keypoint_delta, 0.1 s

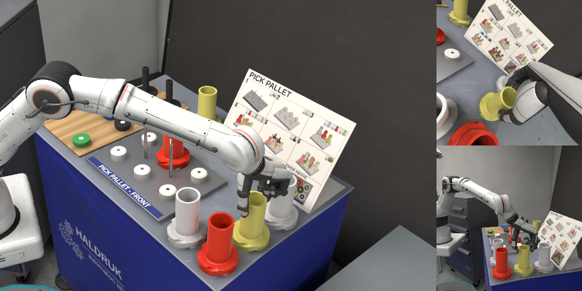R 154 915 1015, 0 100 -1, 61 1 79, 67, tips 21 22 177, 33 111 178, 9 109 178, -14 58 93, -30 55 85. Base. Camera 1053, 4 59 81, 100 -6 0

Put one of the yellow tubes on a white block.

R500505500505500507495499494t500504500i500495500m500495500r500500499l500500500
